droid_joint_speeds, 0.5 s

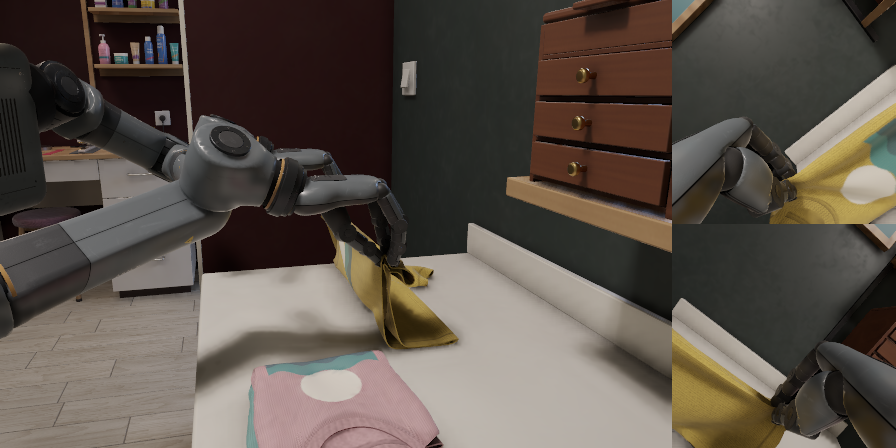R joints 44 38 -51 105 7 -51 57, 668 -5 122, 47 19 -86, 80 31 50, 0, tips 15 38 124, 24 50 125, 6 52 126, -13 48 121. L joints 20 62 -40 131 -8 -84 83, 566 250 122, 47 20 -86, -81 -31 -50, 0, tips 16 -37 124, 24 -52 125, 6 -51 126, -13 -48 121. Torso joints 544. Base. Camera 706 -634 310, -15 96 -24, 99 15 -1

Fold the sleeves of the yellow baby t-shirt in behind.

[-0.18, 0.09, -0.03, 0.17, -0.03, -0.04, 0.01, 1.00, 0.000, 0.000, 0.000, 0.000, 0.000, 0.000, 0.000, 0.000, 0.000, 0.000, 0.000, 0.000, -0.15, -0.03, -0.11, 0.09, -0.11, -0.06, 0.08, 1.00, 0.000, 0.000, 0.000, 0.000, 0.000, 0.000, 0.000, 0.000, 0.000, 0.000, 0.000, 0.000, 0.000, 0.000, 0.000, 0.000]
